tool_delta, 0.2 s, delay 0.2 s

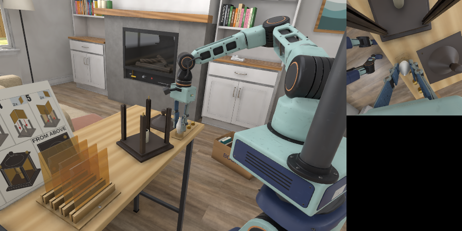R 61 417 870, 0 100 0, -72 0 69, 33. Base. Camera 1277, 3 39 92, 100 -8 0

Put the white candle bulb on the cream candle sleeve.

R503501454500500492496 B500500500
